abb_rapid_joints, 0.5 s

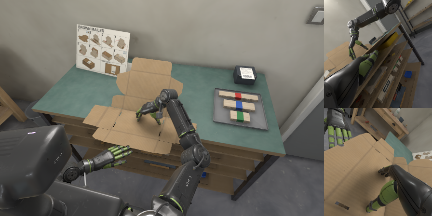R joints 69 20 -54 67 88 -83 -50, 550 -52 817, 1 0 -100, 1 100 0, 96, tips 15 -12 123, 21 106 124, 5 107 125, -13 107 121, -28 104 102. L joints -22 9 -14 141 32 -57 -27, 318 41 733, 34 -34 -88, -64 60 -48, 28, tips 56 -104 74, 26 -141 100, 5 -153 102, -17 -144 99, -40 -120 88. Torso joints 277. Base. Camera -10 -272 1564, 66 17 -73, 23 -97 -2
T_ROB_R: MoveAbsJ [68.8,19.7,-53.9,67.3,88.3,-82.8,-50.4], vmax, fine, tool0;
T_ROB_R: g_MoveTo 96.0;
T_ROB_R: Set_thumb [15.1,-12.4,122.9];
T_ROB_R: Set_index [21.4,106.1,124.1];
T_ROB_R: Set_middle [5.3,106.6,125.4];
T_ROB_R: Set_ring [-12.5,106.7,121.5];
T_ROB_R: Set_little [-28.0,104.5,102.1];
T_ROB_L: MoveAbsJ [-22.1,8.8,-13.9,140.6,31.8,-57.2,-27.1], vmax, fine, tool0;
T_ROB_L: g_MoveTo 28.5;
T_ROB_L: Set_thumb [55.7,-103.8,74.1];
T_ROB_L: Set_index [26.5,-141.2,99.9];
T_ROB_L: Set_middle [4.5,-153.3,102.0];
T_ROB_L: Set_ring [-17.2,-143.6,98.8];
T_ROB_L: Set_little [-39.7,-120.3,88.5];
Set_torso [277.1];
Set_base [0.0,0.0,0.0];

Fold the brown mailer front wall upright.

T_ROB_R: MoveAbsJ [68.9,18.7,-56.0,66.1,86.2,-83.5,-49.3], vmax, fine, tool0;
T_ROB_R: Set_thumb [14.9,-12.3,122.9];
T_ROB_R: Set_index [21.3,106.1,124.4];
T_ROB_R: Set_middle [1.4,107.2,127.8];
T_ROB_R: Set_ring [-12.7,106.4,121.9];
T_ROB_R: Set_little [-27.7,104.7,101.7];
T_ROB_L: MoveAbsJ [6.8,18.0,-13.4,140.4,45.7,-82.7,-11.1], vmax, fine, tool0;
T_ROB_L: g_MoveTo 28.1;
T_ROB_L: Set_index [26.8,-143.5,97.0];
T_ROB_L: Set_middle [4.5,-153.6,101.8];
T_ROB_L: Set_ring [-18.7,-145.9,95.7];
T_ROB_L: Set_little [-40.3,-122.9,85.1];
Set_base [0.1,0.0,0.0];
